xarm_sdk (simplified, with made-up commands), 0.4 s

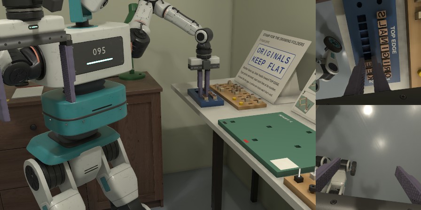R 417 -345 287, 0 0 -100, 0 -100 0, 128. L 150 540 39, 0 0 -100, 57 82 0, 16. Base. Camera 1031 -629 500, -67 67 -33, 71 70 -3
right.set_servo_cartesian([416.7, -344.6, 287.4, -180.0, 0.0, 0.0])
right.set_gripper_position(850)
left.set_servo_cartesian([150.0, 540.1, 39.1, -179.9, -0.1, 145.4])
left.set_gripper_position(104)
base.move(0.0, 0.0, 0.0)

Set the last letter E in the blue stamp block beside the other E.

right.set_servo_cartesian([416.8, -344.5, 287.4, -180.0, 0.0, 0.0])
left.set_servo_cartesian([150.0, 540.1, 38.1, -179.9, 0.0, 145.4])
left.set_gripper_position(192)
base.move(0.0, -0.1, 0.0)
